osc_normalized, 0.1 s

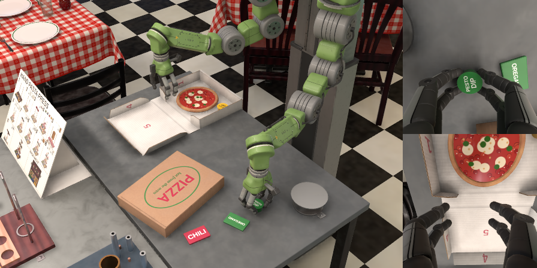R 472 -308 95, 0 0 -100, -1 100 0, 75, tips 18 -45 147, 18 45 147, -18 45 147, -18 -45 147. L 539 353 18, 0 0 -100, 100 1 0, 27, tips 19 21 146, 18 -21 146, -18 -20 146, -18 20 145. Base. Camera 1311 1177 1241, -44 -64 -63, -81 58 -3

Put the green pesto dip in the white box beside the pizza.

[0.000, 0.000, 0.000, 0.000, 0.000, 0.000, -0.18, 0.000, 0.000, 0.000, 0.000, 0.000, 0.000, 0.000, 0.000, 0.000, 0.000, 0.000, 0.000, 0.003, 0.001, 0.083, 0.000, 0.000, 0.000, 0.82, 0.000, 0.000, 0.000, 0.000, -0.015, 0.004, 0.000, -0.015, 0.007, 0.000, 0.010, 0.006, 0.000, 0.000, 0.000]
